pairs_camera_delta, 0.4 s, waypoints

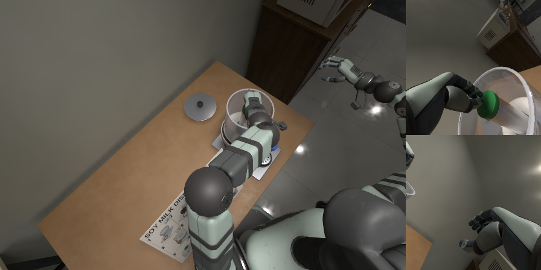R 444 -230 772, -52 -15 84, -47 -77 -42, 32, tips 12 16 104, 18 62 105, 4 61 105, -10 62 102. L 180 -110 774, 3 10 99, -2 99 -10, 0, tips 13 -31 105, 20 -42 105, 5 -42 105, -8 -34 55. Base. Camera 1030, -3 -41 -91

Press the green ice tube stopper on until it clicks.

R: position x=+0 y=+0 z=+0 grip=+1 thumb thumb_x=+0 thumb_y=-1 thumb_z=+0 index index_x=+0 index_y=+0 index_z=+0 middle middle_x=+0 middle_y=+0 middle_z=+0 ring ring_x=+0 ring_y=+0 ring_z=+0 | L: position x=-1 y=+2 z=+4 thumb thumb_x=+1 thumb_y=-14 thumb_z=-5 index index_x=-2 index_y=+6 index_z=-3 middle middle_x=+0 middle_y=+6 middle_z=-3 ring ring_x=+0 ring_y=+0 ring_z=-1 | base forward=+0 left=+0 turn_left=+0.0
